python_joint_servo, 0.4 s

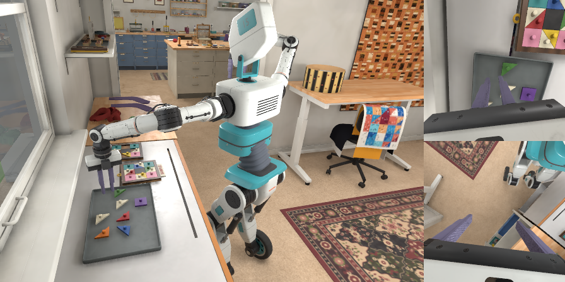R joints -14 136 34 95 -45 97 -152, 390 -326 381, 0 0 -100, 0 100 0, 128. L joints 55 109 -79 87 -77 68 -38, 232 673 59, 0 0 -100, -24 -97 0, 25. Torso joints 328. Base. Camera -742 1094 786, 61 -66 -44, -71 -70 5
right.servo_j([-0.242, 2.366, 0.588, 1.663, -0.779, 1.684, -2.661])
right.gripper.move(0.128)
left.servo_j([0.966, 1.908, -1.387, 1.513, -1.342, 1.192, -0.668])
left.gripper.move(0.025)
torso.move(0.328)
base.move(0.000, 0.000, 0.000)

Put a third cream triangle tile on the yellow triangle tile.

left.servo_j([0.961, 1.959, -1.510, 1.300, -1.194, 1.156, -0.723])
